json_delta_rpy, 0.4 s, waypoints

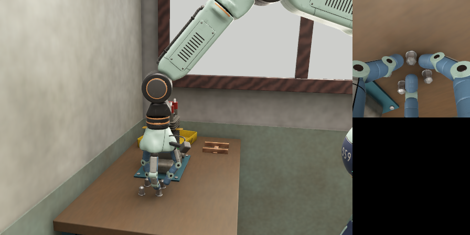R 584 18 41, -1 0 -100, 94 34 -1, 24, tips 0 -20 146, 17 10 146, -17 10 147. Base. Camera 520 792 411, 2 -97 -25, -100 -3 1

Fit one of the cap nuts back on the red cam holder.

{"arm": {"position": {"x": 0.1, "y": 0.4, "z": -18.2}, "rotation": {"roll": 0.0, "pitch": -0.1, "yaw": 0.5}, "thumb": {"thumb_x": 0.0, "thumb_y": -0.2, "thumb_z": 0.3}, "index": {"index_x": 0.5, "index_y": 0.2, "index_z": 0.4}, "middle": {"middle_x": -0.7, "middle_y": 0.2, "middle_z": 0.1}}, "base": {"forward": 0.1, "left": 0.0, "turn_left": 0.0}}
